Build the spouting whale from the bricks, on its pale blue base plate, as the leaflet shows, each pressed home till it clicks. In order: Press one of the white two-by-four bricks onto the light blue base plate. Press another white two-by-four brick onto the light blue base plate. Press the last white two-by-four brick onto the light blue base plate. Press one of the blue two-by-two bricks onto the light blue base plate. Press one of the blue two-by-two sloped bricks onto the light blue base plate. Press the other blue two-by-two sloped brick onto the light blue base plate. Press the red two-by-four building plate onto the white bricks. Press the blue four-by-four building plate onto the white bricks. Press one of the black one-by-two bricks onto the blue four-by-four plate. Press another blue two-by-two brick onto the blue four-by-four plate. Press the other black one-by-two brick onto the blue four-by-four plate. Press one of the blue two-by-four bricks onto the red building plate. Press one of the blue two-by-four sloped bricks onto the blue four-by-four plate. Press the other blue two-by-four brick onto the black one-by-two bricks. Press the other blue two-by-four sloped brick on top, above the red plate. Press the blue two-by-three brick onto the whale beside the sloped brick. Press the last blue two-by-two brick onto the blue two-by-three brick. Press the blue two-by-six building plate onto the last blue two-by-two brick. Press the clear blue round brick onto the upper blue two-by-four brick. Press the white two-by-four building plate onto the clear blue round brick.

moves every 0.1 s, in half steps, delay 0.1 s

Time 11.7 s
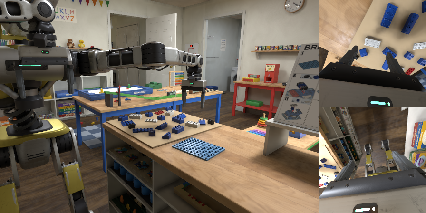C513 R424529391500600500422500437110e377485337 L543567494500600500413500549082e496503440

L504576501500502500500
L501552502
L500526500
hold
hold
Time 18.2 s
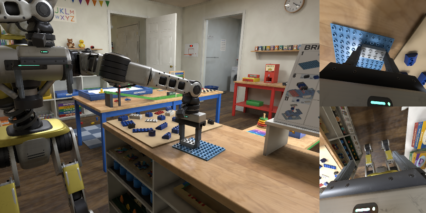C513 R423529391500600500422500437110e377485336 L531586436501600500429501571063e469512405

hold
L498516501
L498504501
L498500501
L498500501499500502510
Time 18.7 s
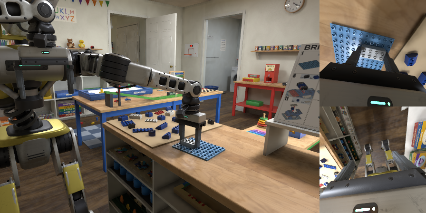C513 R424530391500600500422500437110e377485337 L531586436501600500429501571062e468511405

L499500502499500502508
hold
hold
L500494500
L500472500
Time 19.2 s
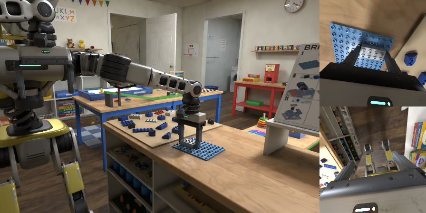C513 R424529391500600500422500437110e377485337 L531585437500600500429500571070e469511405

L497448503500498500500e493466496
L488434528500496500500e496458499
L478436556500492500511e503460505
L466454586500490500500e513472512
L459474605500488500500e522478518
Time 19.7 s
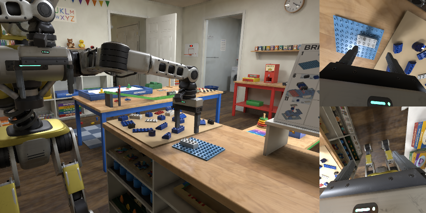C513 R424529391500600500422500437110e377485337 L527571448501600500426501567081e469502406

L452488613501486502500e534484528
L447496616501484502500
L442498613500484500500
L437500609500484500500
L433498606502484501500
